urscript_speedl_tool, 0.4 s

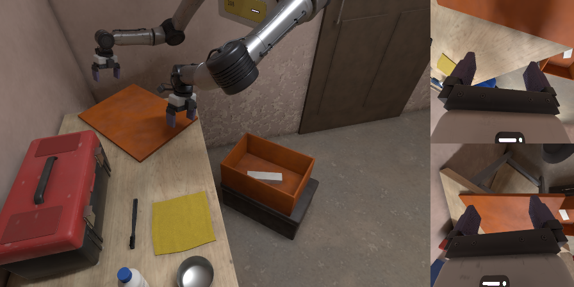R -566 648 1134, -21 95 -23, 62 31 72, 94. L -173 648 786, -19 95 -25, 62 32 72, 92. Base. Camera 1629, -5 71 71, 100 6 0

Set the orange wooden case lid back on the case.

speedl(in_tool([0.020, -0.054, 0.123, -0.57, 0.01, -0.01]), a=5) # right
rq_move(0) # right
speedl(in_tool([0.025, -0.035, 0.113, -0.56, 0.00, 0.00]), a=5) # left
rq_move(5) # left
set_base([0.000, 0.000, 0.000])
